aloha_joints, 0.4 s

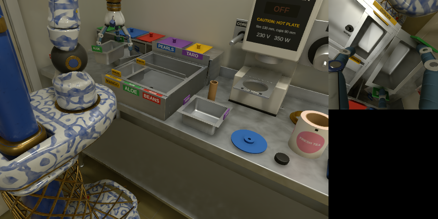R joints 25 2 44 121 -1 58 -80, 380 107 1078, -1 1 -100, -16 99 2, 142, tips 0 -76 147, 75 41 144, -76 40 144. Torso joints 576. Base. Camera -368 -646 1425, 70 44 -56, 56 -83 5
[0.442, 0.040, 0.768, 2.107, -0.013, 1.013, -1.396, 1.00, 0.000, -0.076, 0.147, 0.075, 0.041, 0.144, -0.076, 0.040, 0.144, 0.576, 0.000, 0.000, 0.000]

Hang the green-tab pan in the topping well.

[0.581, -0.036, 0.604, 2.110, 0.021, 1.069, -1.678, 1.00, 0.000, -0.076, 0.147, 0.104, 0.047, 0.124, -0.103, 0.045, 0.126, 0.576, 0.000, 0.000, 0.000]
